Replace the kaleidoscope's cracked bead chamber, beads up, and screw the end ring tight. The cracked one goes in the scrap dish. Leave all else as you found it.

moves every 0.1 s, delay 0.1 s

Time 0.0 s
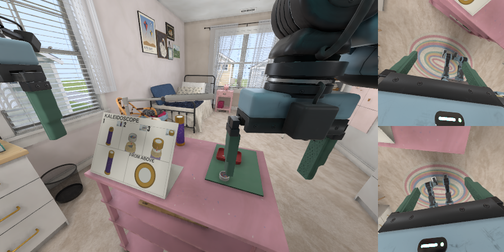C524 R531540290499600500600501496110e601511270 L433525294500600499600500496110e384491237 E503524

hold
E490510
E468533
E443558
E431570
E441559
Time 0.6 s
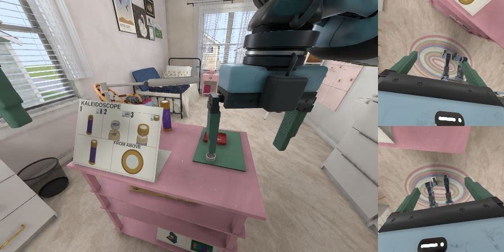C533 R522536294499600500599501510110e594507285 L424522284500600499599500511110e384487221 E494533

hold
hold
hold
hold
hold
hold
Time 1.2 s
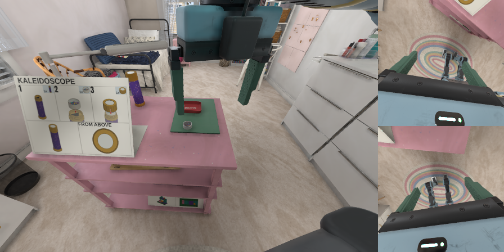C543 R511532298499600499596501527110e583504301 L416518272500600499596500527110e387484203 E485542

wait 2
B500498501
B500496503
B500495505
B500493507
B500491509
B500489510
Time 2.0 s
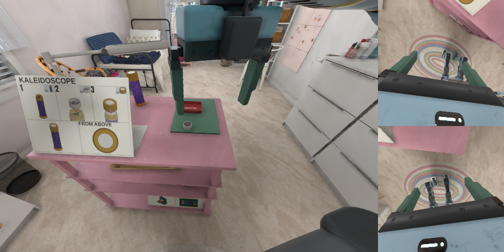C543 R511532298499600499596501527110e583504301 L416518272500600499596500527110e387484203 E485542

B499487511
B499486513
B500484515
B500482516
B500481517
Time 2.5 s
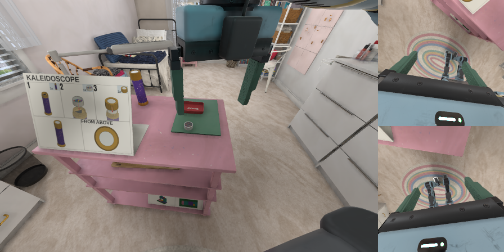C542 R511532298499600499596501527110e583504301 L416518272500600500596500527110e387484203 E485542

B500479519
B500478521
B499476522
B499474523
B500473524
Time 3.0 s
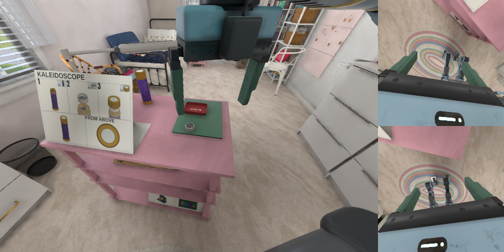C543 R511532298499600499596501527110e583504300 L416518272500600499596500527110e387484203 E485542

B500472526
B500471527
B500469528
B500468529
B500467530
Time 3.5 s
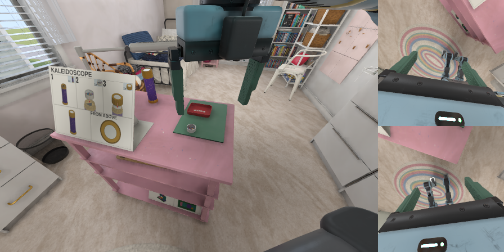C542 R511532298499600499596501527110e583504301 L416518272500600500596500527110e387484203 E485542

B500466531
B500465532
B500464533
B500463534
B500462534
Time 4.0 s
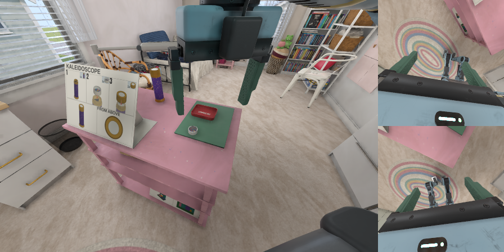C543 R511532298499600499596501527110e583504301 L416518272500600500596500527110e387484203 E485542

B500461535
B500461536
B500461536
B500460536
B500459537
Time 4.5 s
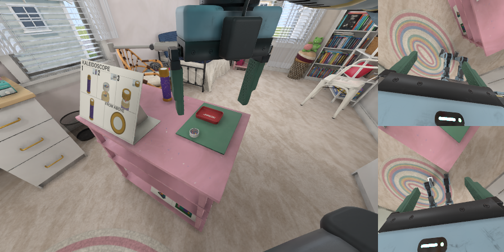C543 R511532298499600499596501527110e583504301 L416518272500600500596500527110e387484203 E485542

B500459537
B500459537
B501459537
B501459538
B500459538
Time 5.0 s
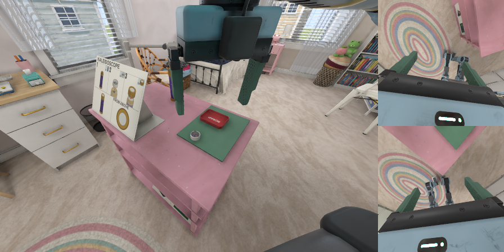C542 R511532298499600499596501527110e583504301 L416518272500600500596500527110e387484203 E485542

B500459537
B500460537
B500460537
B500460536
B500460536
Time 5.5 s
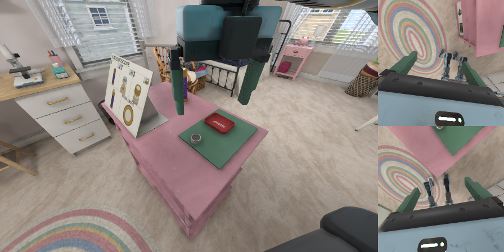C543 R511532298499600499596501527110e583504301 L416518272500600500596500527110e387484203 E485542

B500461535
B500462535
B500463534
B500463534
B500464533
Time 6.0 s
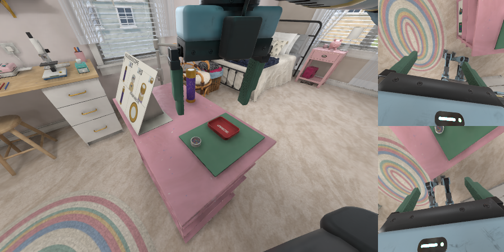C543 R511532298499600499596501527110e583504301 L416518272500600500596500527110e387484203 E485542

B500465532
B500466531
B500466530
B500468529
B500469528
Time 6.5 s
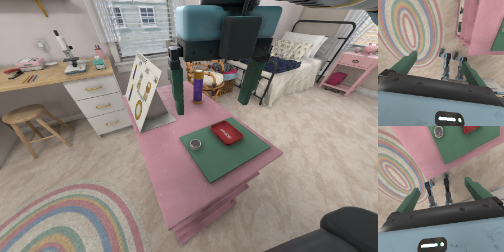C543 R511532298499600499596501527110e583504301 L416518272500600500596500527110e387484203 E485542

B500470527
B500472526
B500473525
B500474523
B499476522
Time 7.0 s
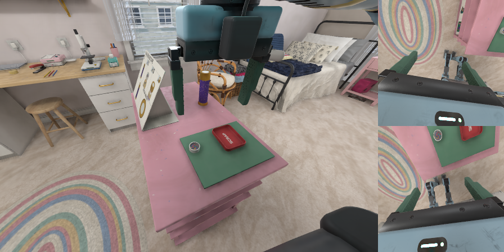C543 R511532298499600499596501527110e583504301 L416518272500600500596500527110e387484203 E485542

B499478521
B500479519
B500481517
B500482516
B500484515
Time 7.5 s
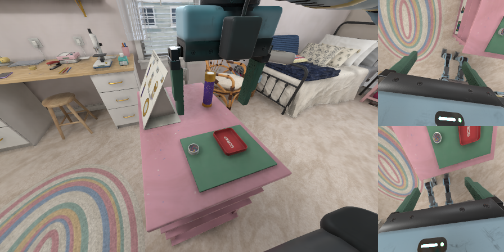C543 R511533298499600499596501527110e583504300 L416518272500600499596500527110e387484203 E485542

B500486513
B499488511
B499489510
B500491509
B500493507
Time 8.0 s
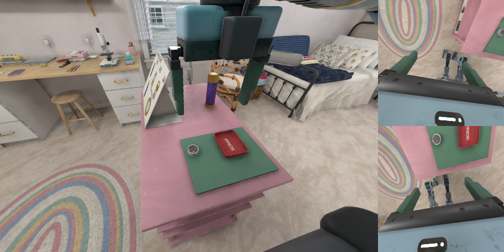C543 R511533298499600499596501527110e583504301 L416518272500600499596500527110e387484202 E485542

B500495505
B500496503
hold
hold
hold
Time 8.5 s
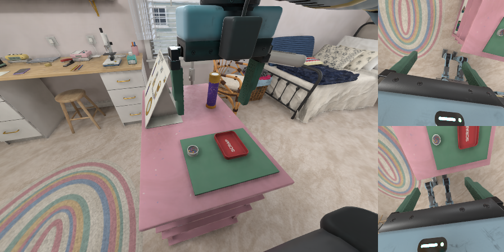C543 R511532298499600499596501527110e583504300 L416518272500600499596500527110e387484203 E485542

R503504510503500501500
R509509522507499503500
R514514535512498505500
R517517545515498506500
R519519549517498506500e532520497
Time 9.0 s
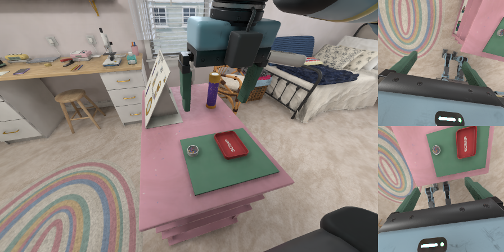C543 R514536307495599509596502528110e589508301 L416518272500600499596500527110e387484203 E485542

R520519551518498506500e534520494
R519519551518497506500e532521493
R519519551518497506500
R519519551518498507500
R520518552518498507500
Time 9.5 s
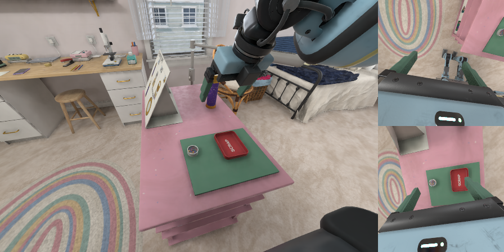C543 R523545332484592537594503533110e605519299 L416518272500600500596500527110e387484203 E485542

R520517551518497507500
R519517551518497507500
R519518550518498507500
R519518550518498507500e517520489
R519517551518498507500
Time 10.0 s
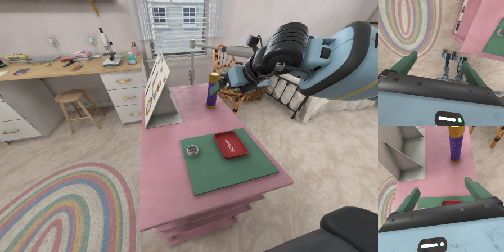C543 R534556362470570565592504539110e618533294 L416518272500600500596500527110e387484203 E485542

R517517551518498507496
R513518551518497507500
R509518551518497507496
R503517545517498506500
R497515538514499506500
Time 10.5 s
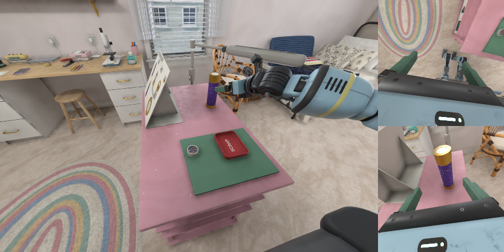C543 R542565390460541582590501544102e620544293 L416518271500600500596500527110e387484203 E485542

R494510527510499505500
R494507517507499503500
R496503508
R498501503501500501497
R499499501500500501497
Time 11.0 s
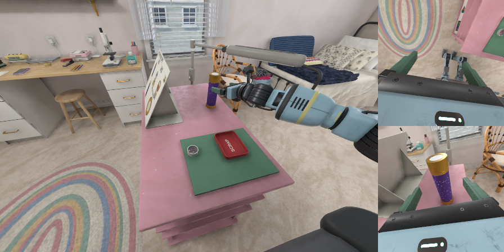C543 R540571403456525586589499545102e614553297 L416518271500600499596500527110e387484203 E485542

hold
hold
hold
R496502507
R492505516500500500491
R487508526
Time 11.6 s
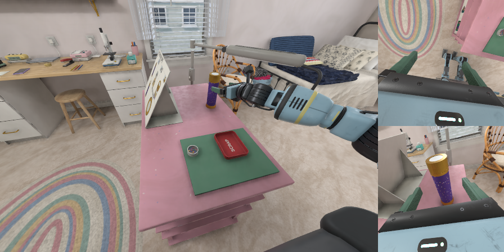C543 R539571404456524586589500545099e613554298 L416518272500600499596500527110e387484203 E485542

R484510532500500500489
R484510531
R487508527500500500495
R491506520
R494504513
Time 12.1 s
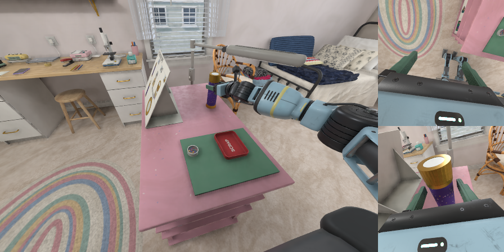C543 R532575418456524586589500546074e596553306 L416518271500600499596500527110e387484203 E485542

R497502506
hold
hold
R500500500500500499460
R500500500500500500460
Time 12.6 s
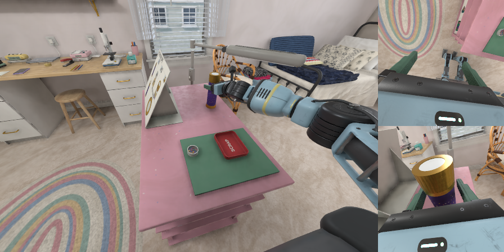C543 R530576422456524586589500546074e591552308 L416518271500600499596500527110e387484203 E485542

R500499500500500500460
R500500500500500500460
R500500500500500500490
R500500500500500500490
R500500500500500500490
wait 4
R500489500
R499478499
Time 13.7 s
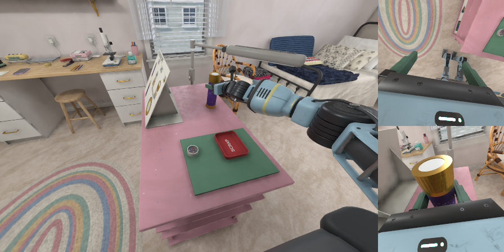C543 R530576422456524586589500546055e591552308 L416518271500600499596500527110e387484203 E485542

R496466492e509478498
R491466483e514482495
R484474470501497500500e519491494
R477486459501494500500e523500490
R473494453500490500500e522503490
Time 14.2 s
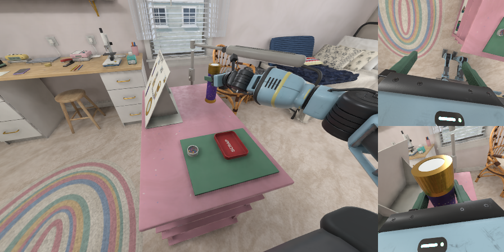C542 R526563415455524586588500547055e597544307 L416518272500600499596500527110e387484203 E485542

R472497450500488500500e520501490
R471500449500487500500
R470498449500486501500
R470499448500486500500
R471499448500486500500
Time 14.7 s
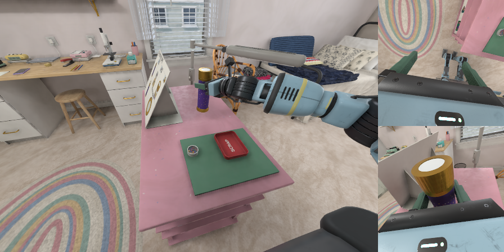C543 R511561388438524574577500564055e607545302 L416518272500600499596500527110e387484203 E485542

R471499448500486500500
R471500448500486500500
R471500448500486500500
R471500448500486500500
R471499448500487500500
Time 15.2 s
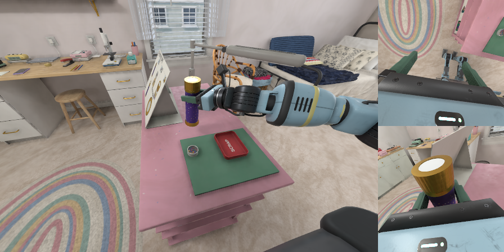C543 R496561360421524557558499581055e610546300 L416518272500600499596500527110e387484203 E485542

R472499448500487500500e493498504
R472499448500486500500e492497505
R472499448500486501500e490500506
R473499448500487501500e487507507
R473499448499487500500e484509508
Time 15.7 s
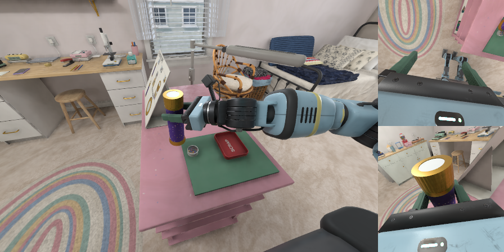C543 R481561332410524535536499593055e607546302 L416518272500600499596500527110e387484203 E485542

R475502450499487500500e482505509
R477505454500488500500e482505509
R483515465500489500500e485517505
R489522477500491500500e491522501
R495523489500493500500
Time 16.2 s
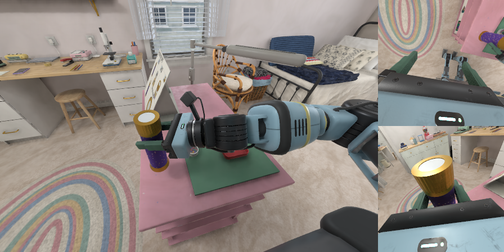C543 R469564307404525514514500599055e598551306 L416518271500600500596500527110e387484203 E485542

R498518496500495500500
R500510499
hold
hold
hold
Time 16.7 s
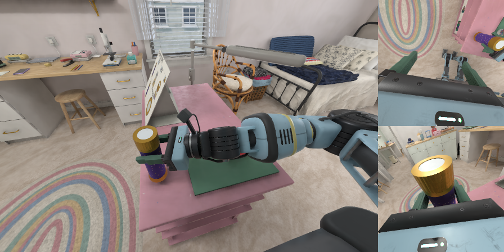C543 R467572304403524507507500600055e597556306 L416519272500600499596500527110e387484203 E485542

R500501500
R500503500
R500505500
R500505500e501511498
R500505500
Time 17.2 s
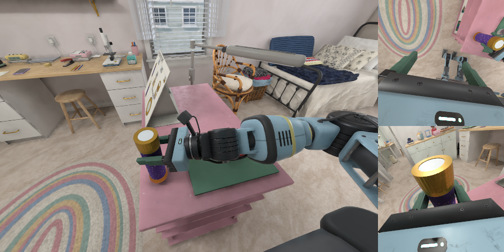C543 R467574304403525507507500600055e597557305 L416518272500600499596500527110e387484203 E485542

R500505500
R500504500
R500504500
R500503500
R500503500
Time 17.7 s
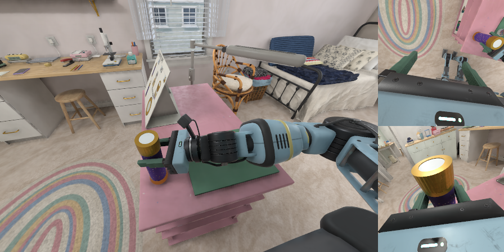C543 R467576304403525507507500600055e597561305 L416518272500600499596500527110e387484203 E485542

R501503500
R501503500
R500503500
R500500500
hold
hold
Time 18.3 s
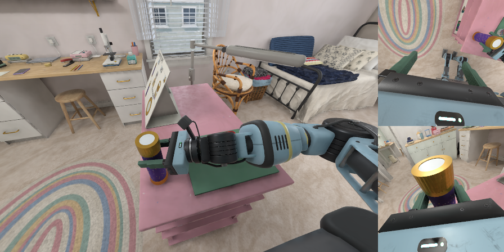C543 R467577304403525507507500600055e597562304 L416518272500600499596500527110e387484203 E485542

hold
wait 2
R500500500500500500540
R500500500500500500540
R500500500500500500540
R500500500500500500530
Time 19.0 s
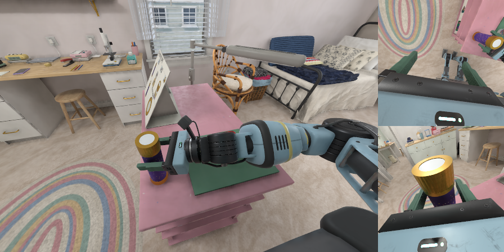C543 R467577304403524507507500600077e597562304 L416518272500600499596500527110e387484203 E485542

hold
hold
R503495500500500498500 L501503501501501499500
R507487500500500493500 L504508502504503499500
R510478500499500488500 L507514503507506498500
